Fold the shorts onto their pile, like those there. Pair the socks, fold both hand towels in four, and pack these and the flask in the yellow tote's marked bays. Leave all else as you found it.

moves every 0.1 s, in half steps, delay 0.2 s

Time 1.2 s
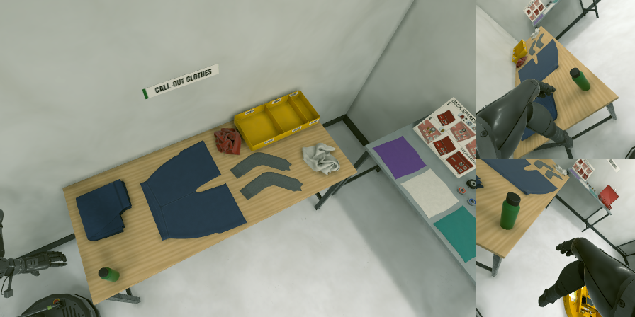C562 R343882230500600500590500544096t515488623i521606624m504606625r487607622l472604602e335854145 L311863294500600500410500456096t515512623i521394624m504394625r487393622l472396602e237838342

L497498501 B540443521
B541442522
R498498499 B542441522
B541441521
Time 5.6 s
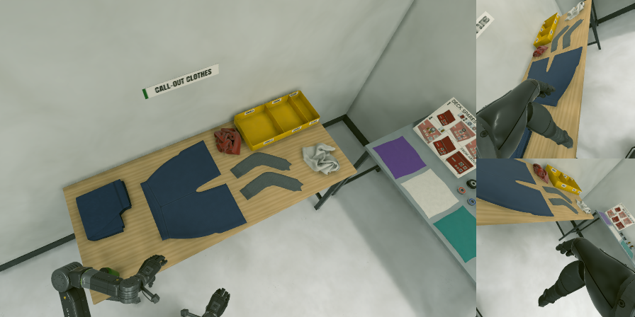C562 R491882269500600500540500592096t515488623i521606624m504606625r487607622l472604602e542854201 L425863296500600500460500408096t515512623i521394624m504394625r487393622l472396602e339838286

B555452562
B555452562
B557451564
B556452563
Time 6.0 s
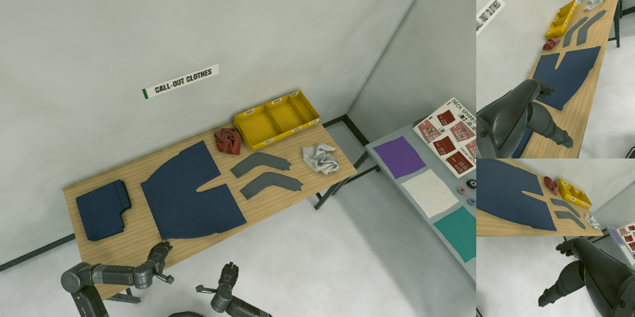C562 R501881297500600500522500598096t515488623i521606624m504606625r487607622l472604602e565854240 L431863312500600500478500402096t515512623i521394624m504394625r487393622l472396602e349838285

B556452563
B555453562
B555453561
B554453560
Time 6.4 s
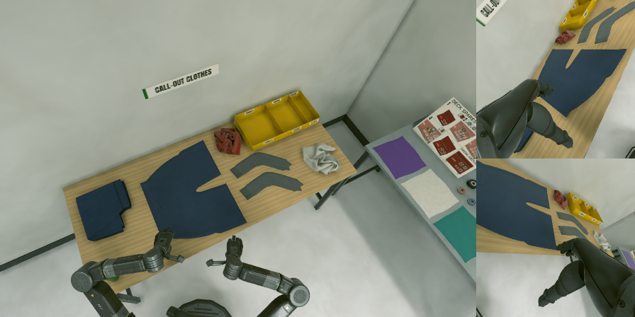C562 R506882328500600500503500600096t515488623i521606624m504606625r487607622l472604602e579854283 L434863329500600500497500400096t515512623i521394624m504394625r487393622l472396602e359838287

B551455558
B550457557
B547459554
B545460551
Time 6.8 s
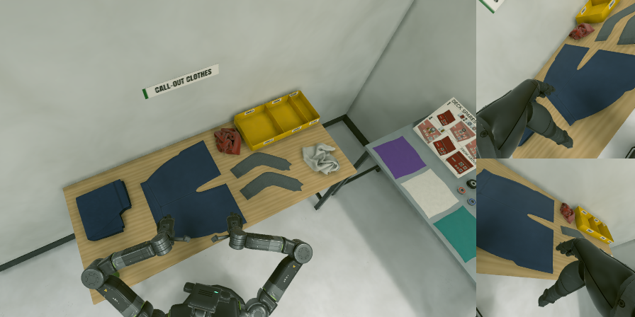C562 R505882360500600500483500599096t515488623i521606624m504606625r487607622l472604602e585854326 L434863346500600500517500401096t515512623i521394624m504394625r487393622l472396602e368838290

B543462549
B541464546
B537467542
B535469540
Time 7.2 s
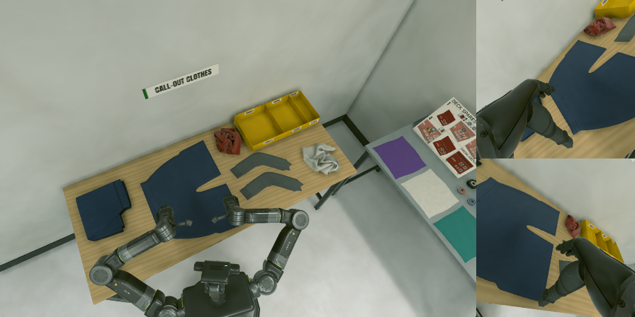C562 R500882380500600500470500595096t515488623i521606624m504606625r487607622l472604602e584854361 L432863357500600500530500405096t515512623i521394624m504394625r487393622l472396602e374838293

B531472536
B527475531
B523478527
B520481524
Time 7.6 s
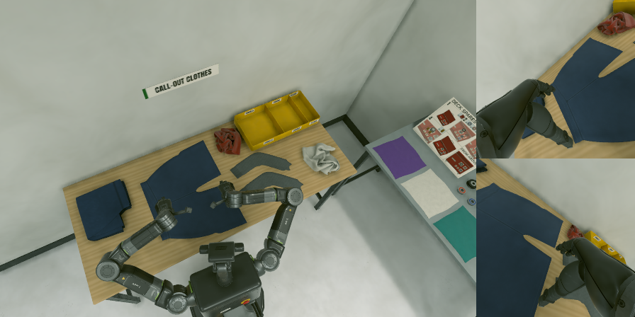C562 R494882397500600500460500592096t515488623i521606624m504606625r487607622l472604602e579854388 L429863367500600500540500408096t515512623i521394624m504394625r487393622l472396602e379838297

B517485519
B513488515
B509492510
B505495506
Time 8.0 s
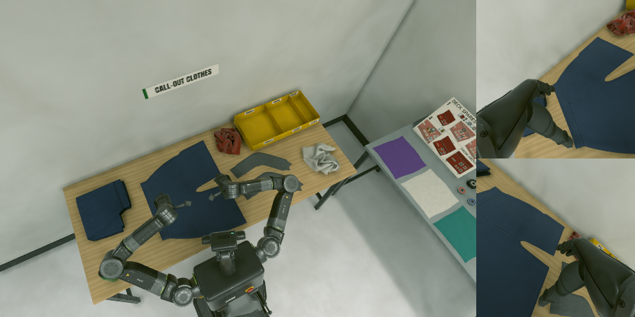C562 R490882406500600500454500589096t515488623i521606624m504606625r487607622l472604602e576854402 L427863372500600500546500411096t515512623i521394624m504394625r487393622l472396602e381838299

hold
hold
hold
hold
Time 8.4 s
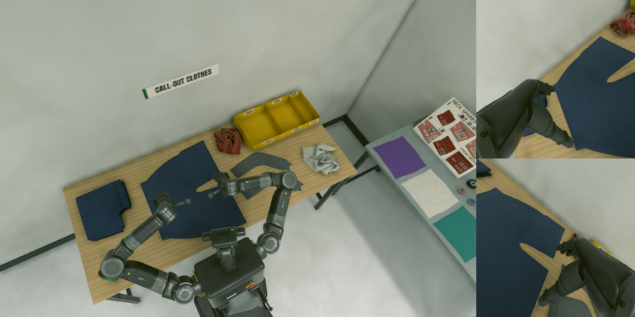C562 R489881407500600500453500588096t515488623i521606624m504606625r487607622l472604602e575854404 L427863372500600500547500412096t515512623i521394624m504394625r487393622l472396602e382838299

hold
hold
hold
hold
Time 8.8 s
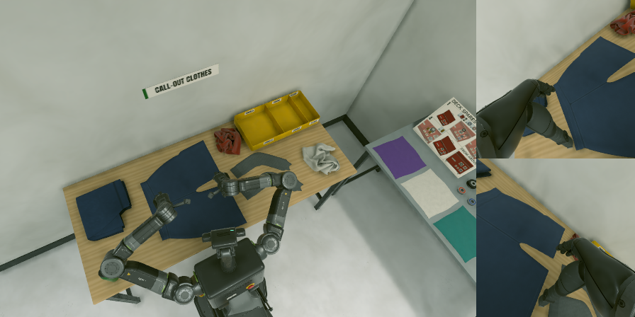C562 R489882407500600500453500588096t515488623i521606624m504606625r487607622l472604602e575854404 L427863372500600500547500412096t515512623i521394624m504394625r487393622l472396602e382838299

B503500500
B513500499
B527500498
B537500497
B540501497
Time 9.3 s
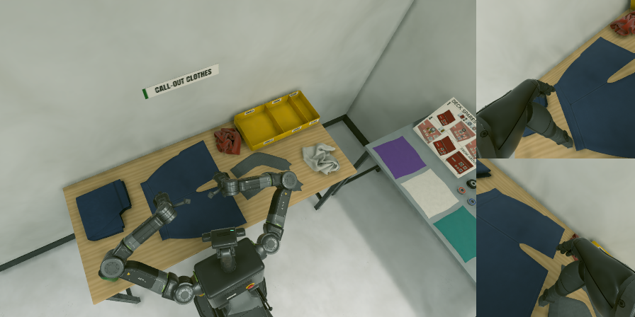C562 R488881410500600501454499589096t515488623i521606624m504606625r487607622l472604602e573854409 L425863376500600501546501411096t515512623i521394624m504394625r487393622l472396602e379838304

B534501498
B522500498
hold
hold
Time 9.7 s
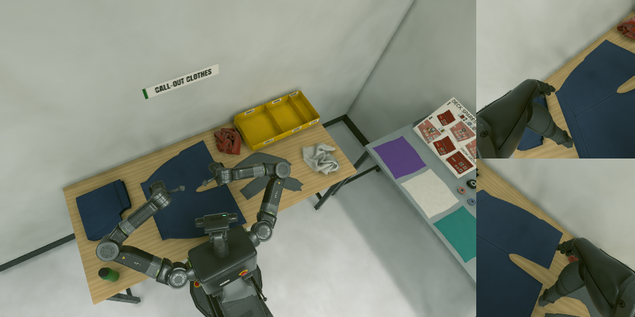C562 R480882426501600499454501589096t515488623i521606624m504606625r487607622l472604602e567854421 L417864392501600499546499411096t515512623i521394624m504394625r487393622l472396602e372838318

hold
hold
hold
hold
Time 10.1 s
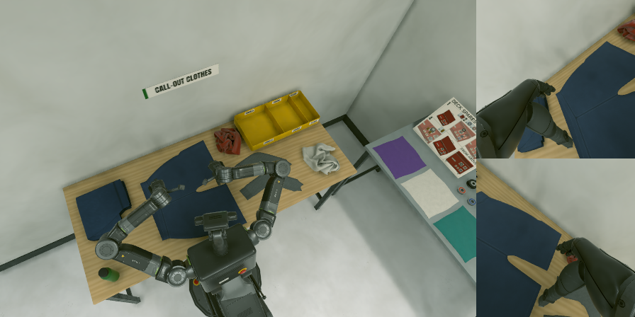C562 R482881423500600500454500589096t515488623i521606624m504606625r487607622l472604602e567854421 L419863389500600501546501411096t515512623i521394624m504394625r487393622l472396602e373838318

hold
hold
hold
hold
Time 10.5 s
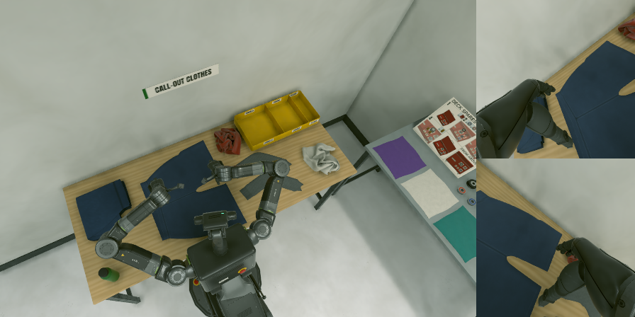C562 R481881424500600500454500589096t515488623i521606624m504606625r487607622l472604602e567854421 L418863391500600500546500411096t515512623i521394624m504394625r487393622l472396602e372838318

R494500520t500501500i500499500m500499500r500499500l500499501 L487504508t500499500i500501500m500501500r500502500l500501501
R487502542t500506502i500497501m500498500r500496500l500497502 L473512518t500494502i500503501m500502500r500504500l500503502
R481504562t500501500i500499500r500498500l500499501 L460520528t500499500i500501500r500502500l500501501
R475508574t500508502i500495501r500495500l500497502 L451526534t500493502i500505501r500505500l500503502
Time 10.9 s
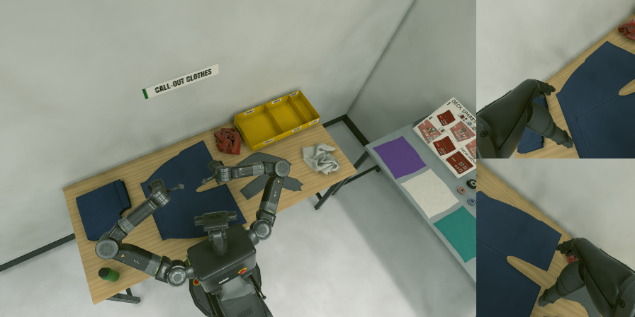C562 R480882429500600500454500589096t515490624i521604625m504605625r487605622l472603603e566855421 L416865393500600500546500411096t515510624i521396625m504395625r488396622l472397603e372839318

R472514585t500518503i500489503m500496501r500496500 L444534537t500482503i500511503m500504501
R471520591t500505500i500494500m500495500r500496500l500497502 L442542541t500494500i500506500m500505500r500504500l500503502
R471526591t500500499r500495500l500497501 L443548539t500501499r500504500l500503501
R472530589t500496498m500495499r500495500l500496502 L446550538t500504498m500505499r500505500l500504502e492528502
